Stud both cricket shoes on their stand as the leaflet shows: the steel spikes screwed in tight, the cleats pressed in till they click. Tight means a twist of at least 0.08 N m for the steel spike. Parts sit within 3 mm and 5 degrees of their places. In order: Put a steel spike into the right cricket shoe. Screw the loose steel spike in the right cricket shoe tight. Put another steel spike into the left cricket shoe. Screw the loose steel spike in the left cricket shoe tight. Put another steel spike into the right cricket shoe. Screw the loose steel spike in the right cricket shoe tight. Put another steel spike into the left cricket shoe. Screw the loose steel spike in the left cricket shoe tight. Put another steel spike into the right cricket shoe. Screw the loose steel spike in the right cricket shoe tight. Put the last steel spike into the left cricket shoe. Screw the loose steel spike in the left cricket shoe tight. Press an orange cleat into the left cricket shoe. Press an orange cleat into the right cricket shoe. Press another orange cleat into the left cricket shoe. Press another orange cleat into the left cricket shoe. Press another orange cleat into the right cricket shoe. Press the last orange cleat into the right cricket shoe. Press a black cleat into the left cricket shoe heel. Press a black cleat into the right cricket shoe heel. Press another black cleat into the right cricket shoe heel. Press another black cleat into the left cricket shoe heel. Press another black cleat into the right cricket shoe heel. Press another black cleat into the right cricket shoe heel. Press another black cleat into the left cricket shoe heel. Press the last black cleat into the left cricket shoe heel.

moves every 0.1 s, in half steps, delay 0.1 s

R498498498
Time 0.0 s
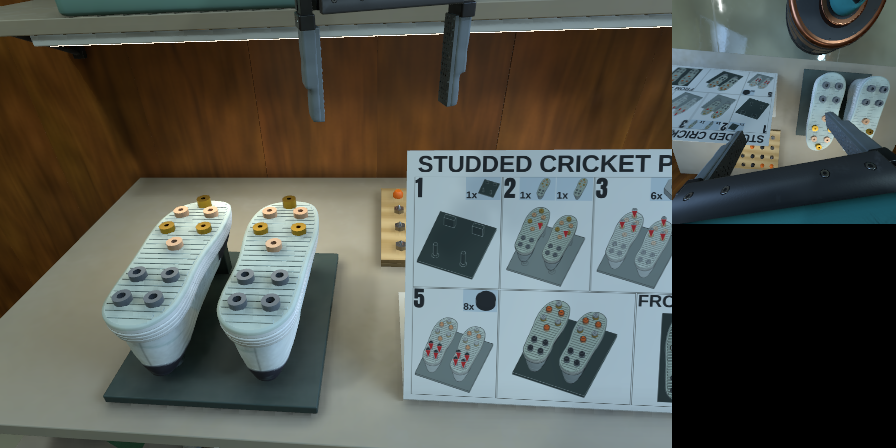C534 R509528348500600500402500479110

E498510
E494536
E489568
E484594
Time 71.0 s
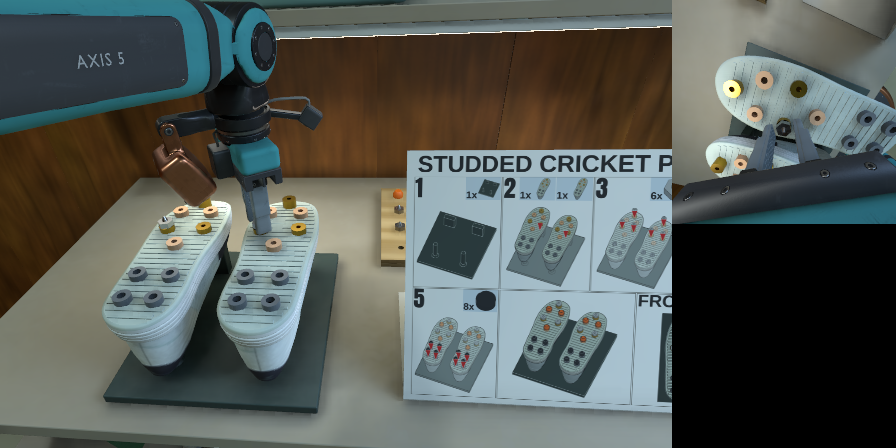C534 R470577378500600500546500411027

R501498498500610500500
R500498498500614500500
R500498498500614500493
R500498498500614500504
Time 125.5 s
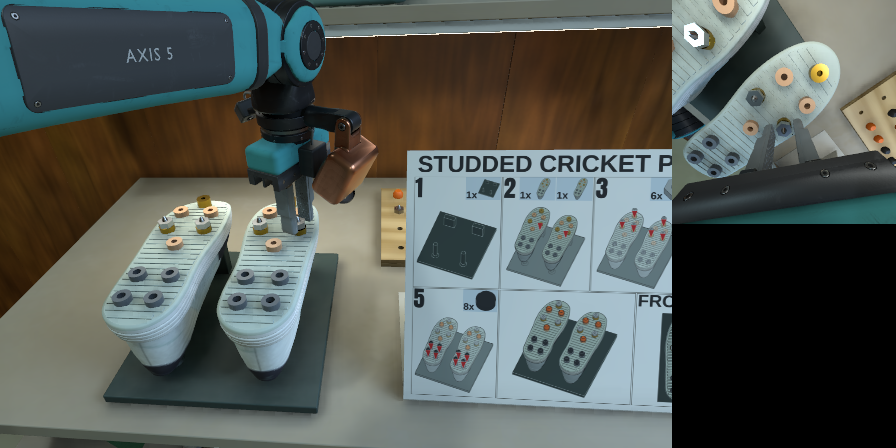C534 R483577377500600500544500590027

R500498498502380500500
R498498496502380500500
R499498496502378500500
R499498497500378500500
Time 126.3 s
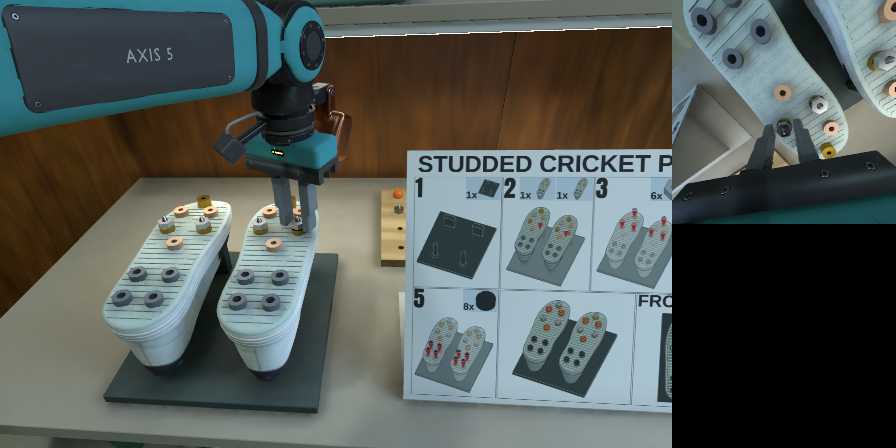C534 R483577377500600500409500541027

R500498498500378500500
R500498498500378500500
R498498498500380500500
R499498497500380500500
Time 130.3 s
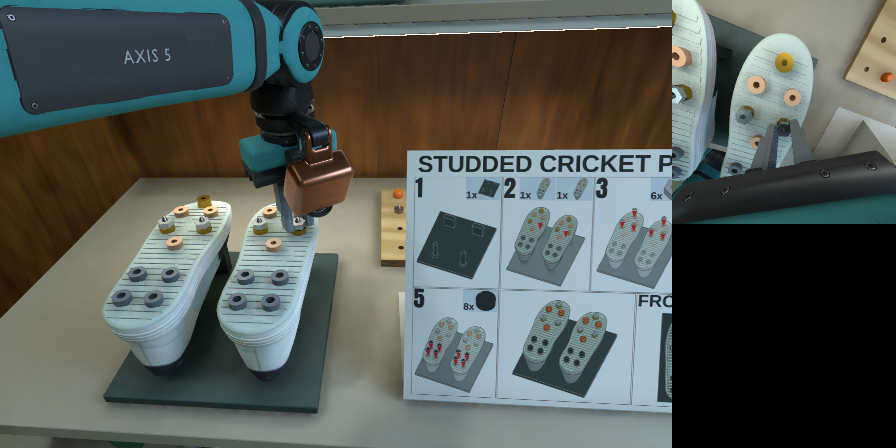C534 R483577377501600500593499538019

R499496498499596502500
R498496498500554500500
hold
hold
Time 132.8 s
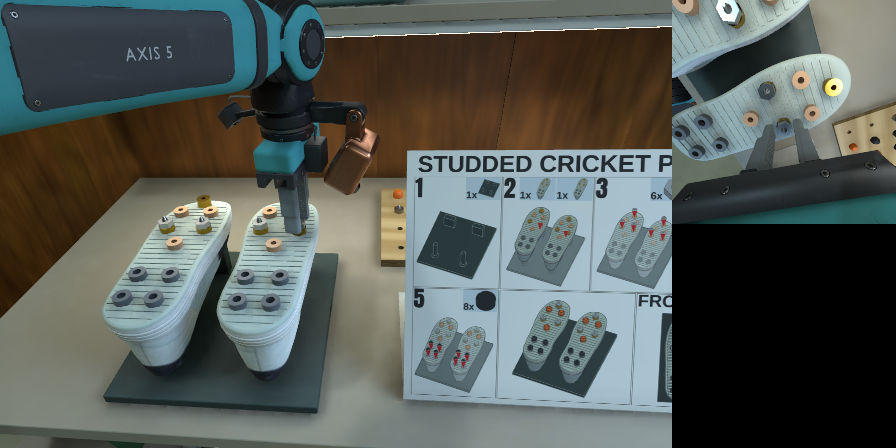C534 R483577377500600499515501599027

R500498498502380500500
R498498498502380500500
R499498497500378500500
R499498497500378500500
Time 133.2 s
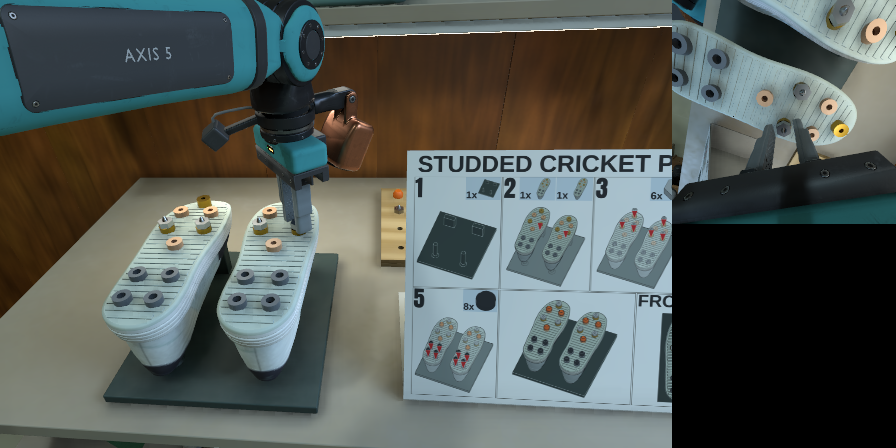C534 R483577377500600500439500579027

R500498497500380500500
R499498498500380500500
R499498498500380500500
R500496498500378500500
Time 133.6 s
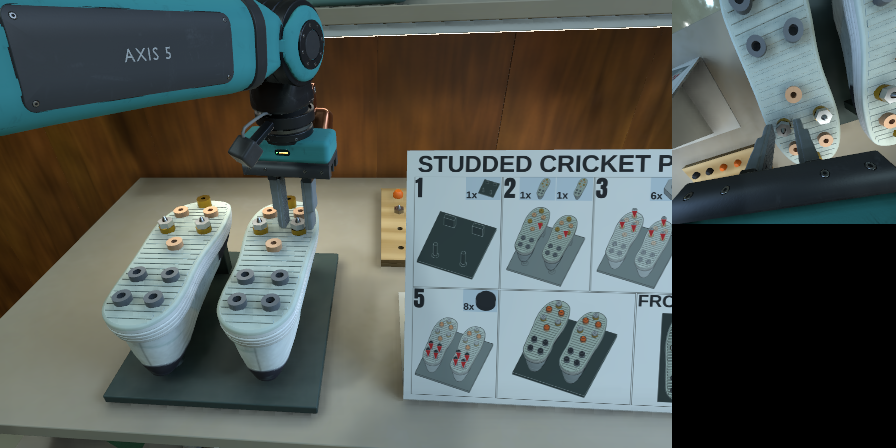C534 R483577377500600499401500511027

R500498498500378500500
R498498498500380500500
R499498497500380500500
R499498497500380500500
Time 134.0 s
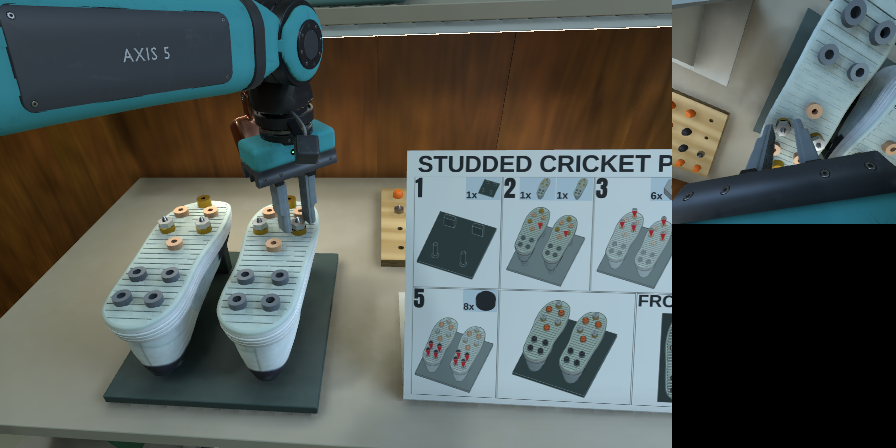C534 R483577377501600500423500436027

R500498497500378500500
R499498498498378501500
R499496498498380501500
R500498500500388500500
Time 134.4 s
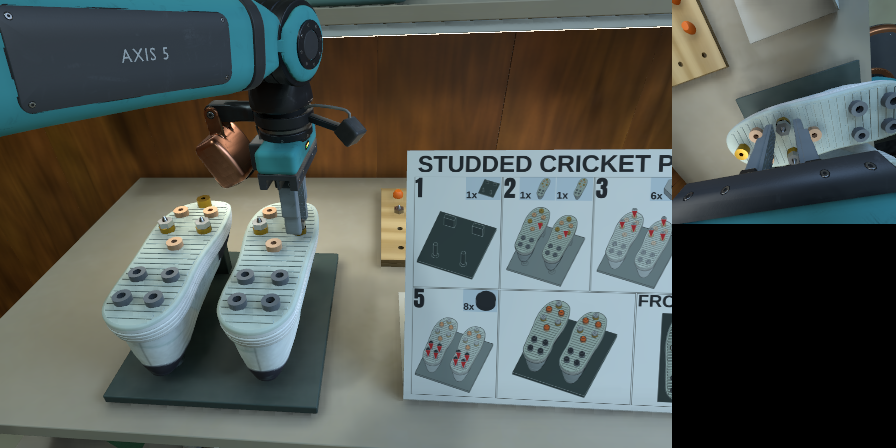C534 R483577377501600500493500400027

R500498498500424500500
R498498498500464500500
hold
hold
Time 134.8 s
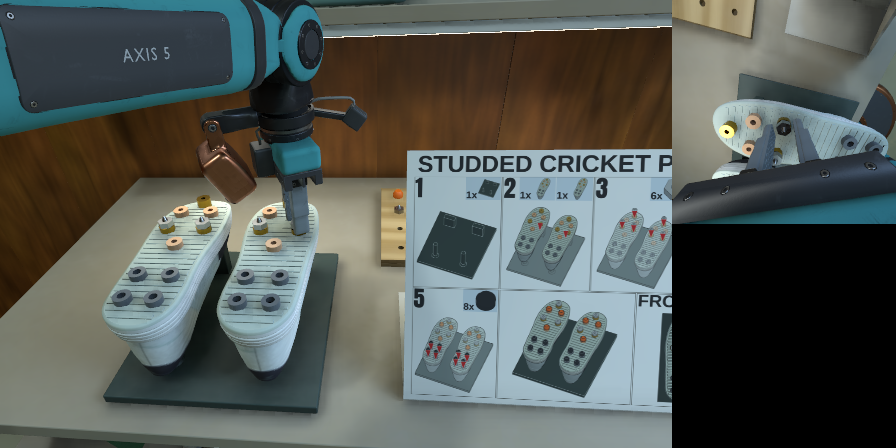C534 R483577377500600500537500407027

hold
hold
hold
R501500498
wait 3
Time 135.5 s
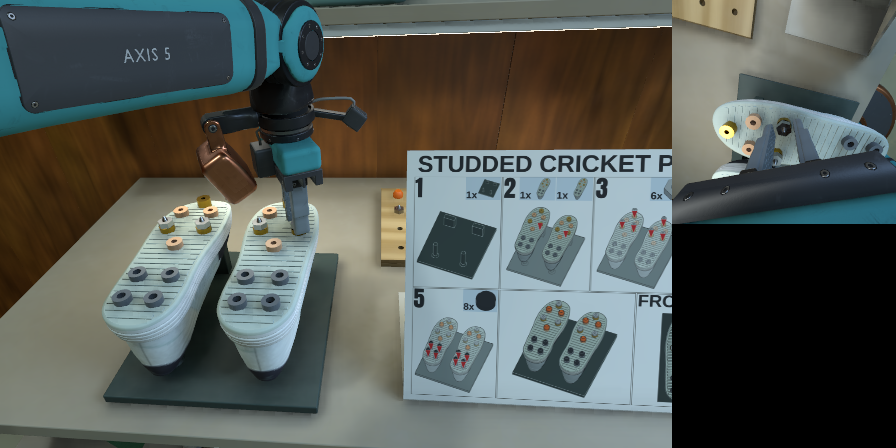C534 R483577377500600500536500407027

R499498497500542500486
R499498497500586500500
R499498498500612500500
R498498498500614500500
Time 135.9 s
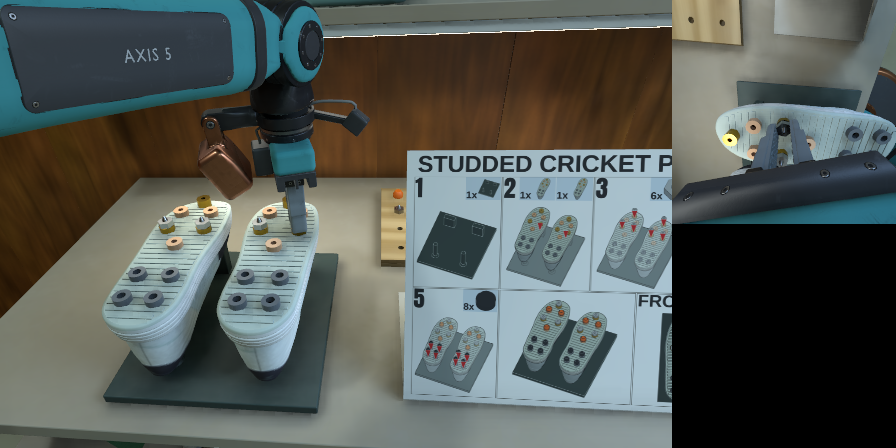C534 R483577377500600500512500401018

R500498498502614500493
R499498498502614499504
R499496498500614500500
R500496497500614500500
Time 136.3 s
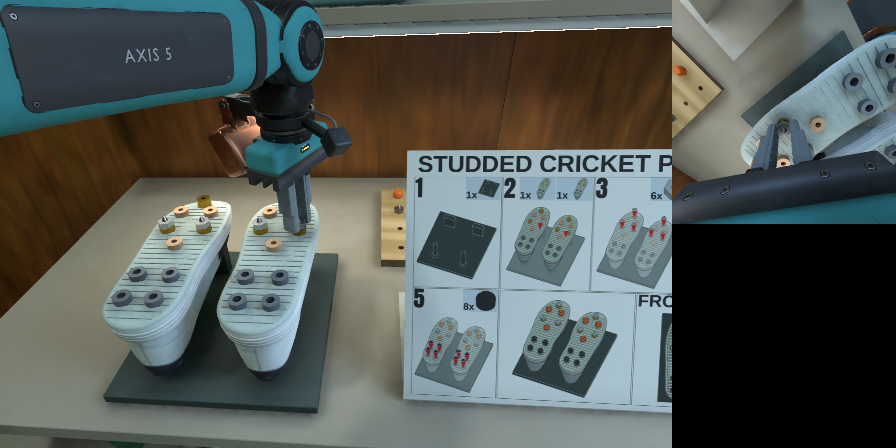C534 R483577377500600500440500420018

R500496497500616500500
R499496497501616498500
R499496497501614498500
R498496498500614500500
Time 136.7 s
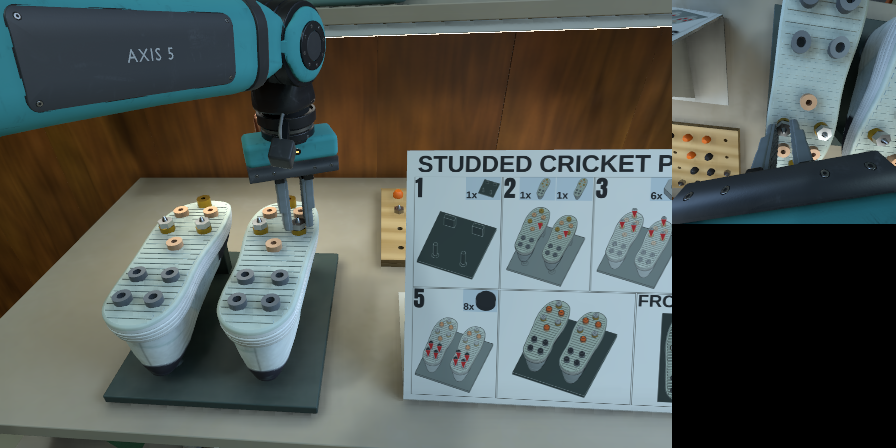C534 R483577377500600499401500484018

R498496496500614500500
R499496496500614500500
R498496496500614500500
R498496497500614500500
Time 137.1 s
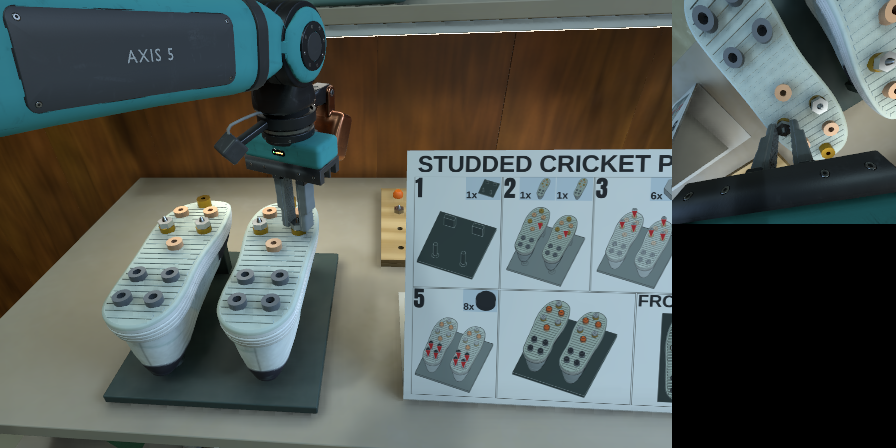C534 R483577377499600500417500556018

R497496497500608500500
R499496497500598500500
R499496497500588500500
R499496498500578500500
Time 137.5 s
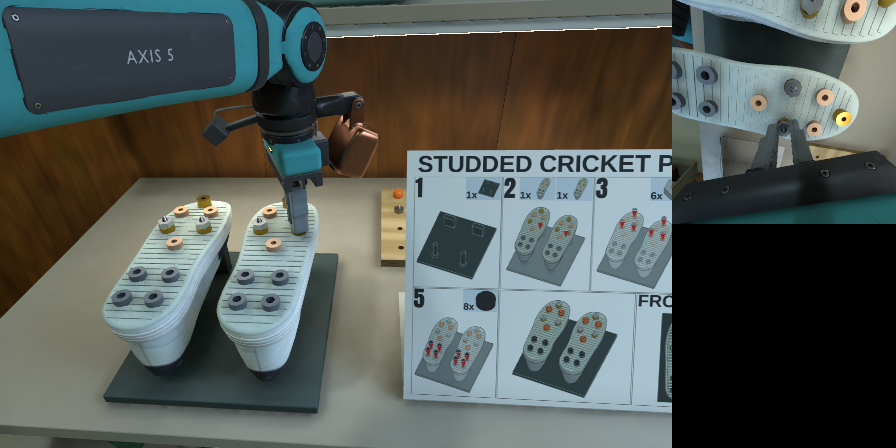C534 R483577377499600500475500597018

R498496498500564500500
R498496498500552500500
R498496498500540500500
R498496498500528500500
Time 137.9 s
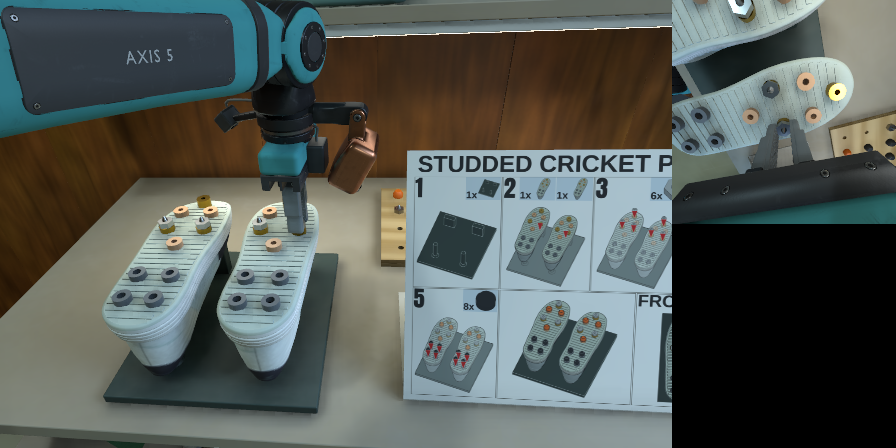C534 R483577377500600500519500598018

R499496498500516500500
hold
hold
hold
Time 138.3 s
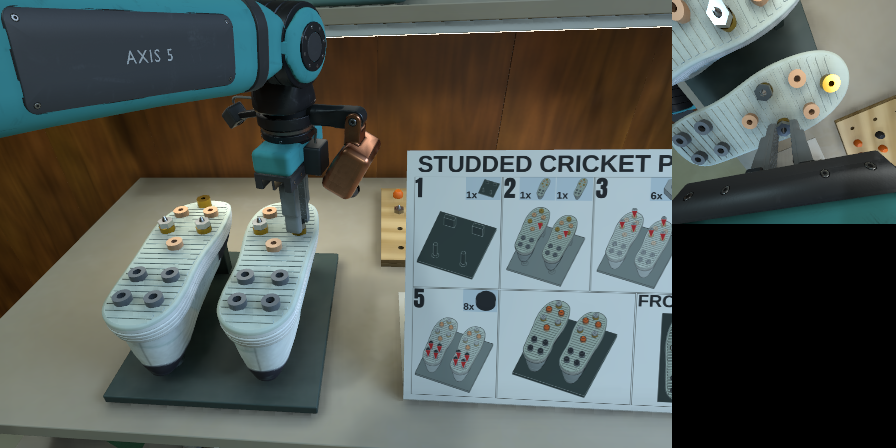C534 R483577377500600500532500595018

hold
hold
R497494499
hold
hold
R499494498500502500500
R499494498500504500500
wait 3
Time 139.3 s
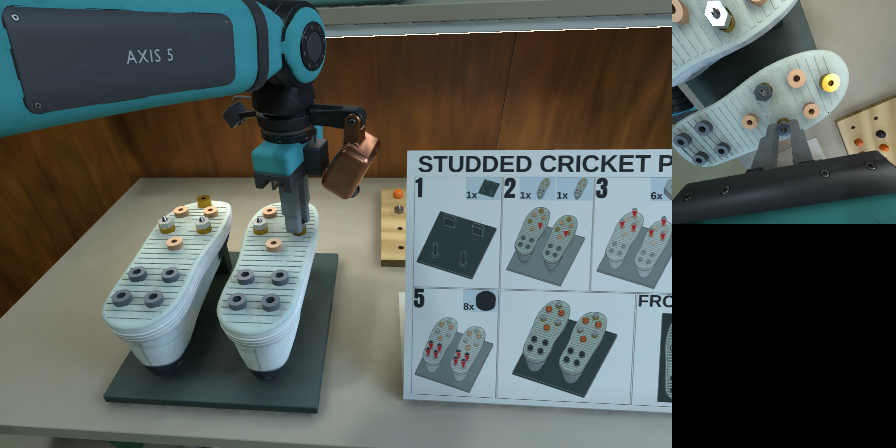C534 R483577377500600500533500594018

hold
R497494499500502500510
R497492499500502500509
hold
R499492498
R499486498
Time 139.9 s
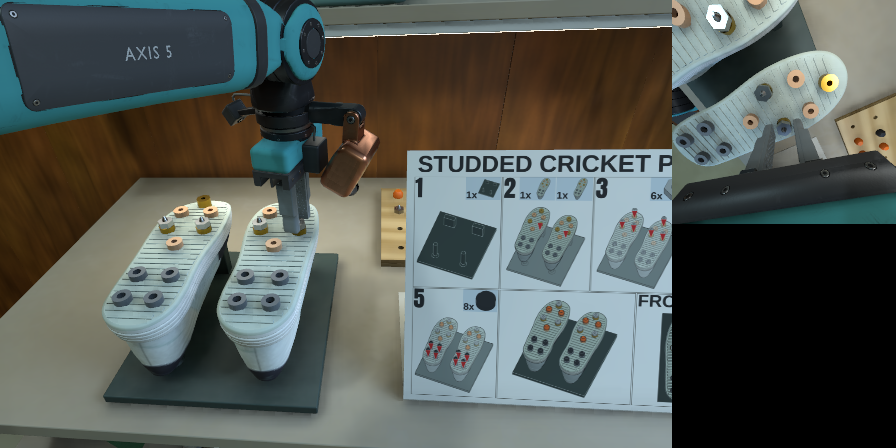C534 R483577377500600500534500594027

R499478498500500500505
R499474498
R499476498500492500500
R499484496500454500500
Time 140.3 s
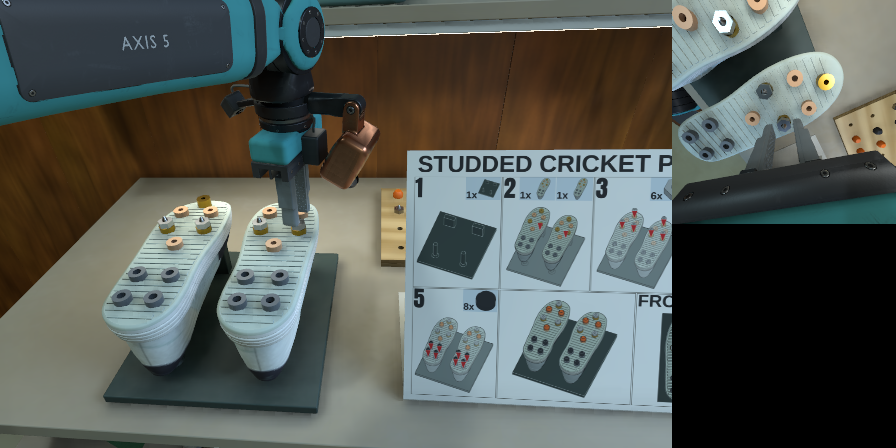C534 R483574377500600500534500594027

R499492496500412500500
R500496498502386500500
R500498498502378500500
R500498498500376500500
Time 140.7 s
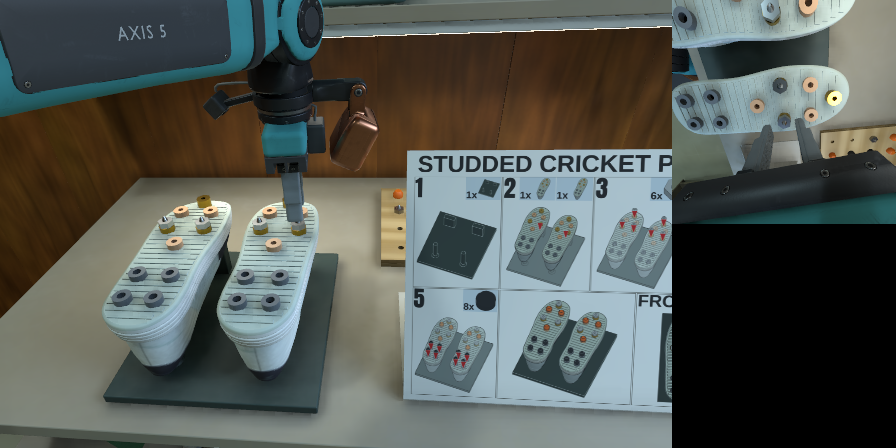C534 R483572377500600500487500599032

R499498497500376500500
R499498497500376500500
R501498499501384501500
R505494504503420500500
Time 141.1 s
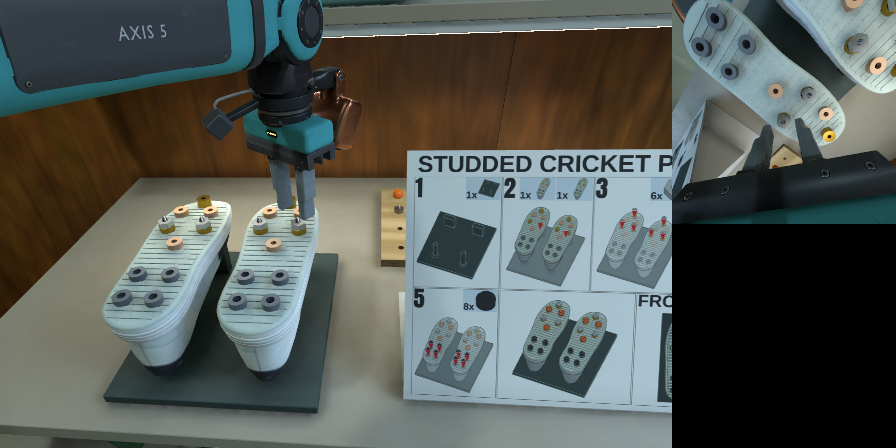C534 R483572377500600499419500558032

R511490515502456499500
R523488528504476499500
R533494541506474499500
R544508552508468500500
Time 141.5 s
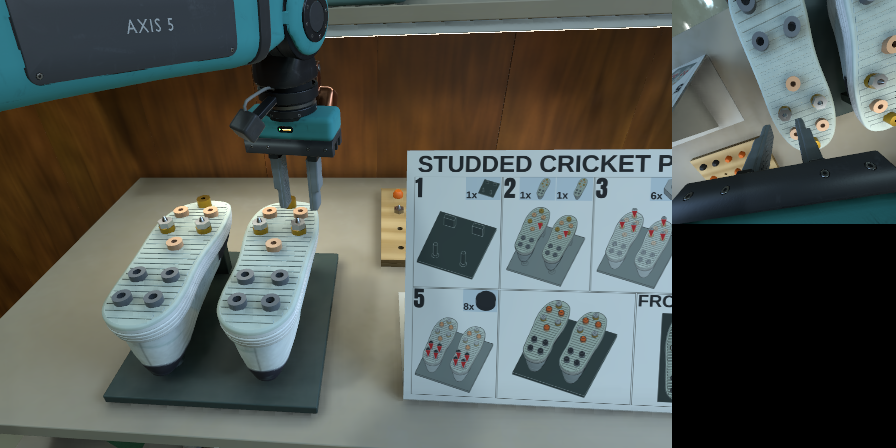C534 R485570380500600501402500521032

R548520557508464499500
R553534559508462497500
R551542558510460496500
R549550555510460496500
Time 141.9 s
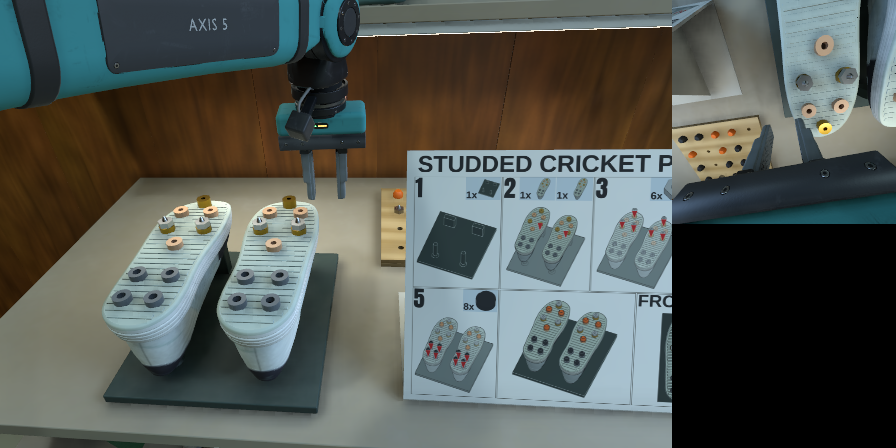C534 R494574390500600505400500498032

R546554554510460495500
R544556553509460493500
R545554555510460494500
R546554557508460494500
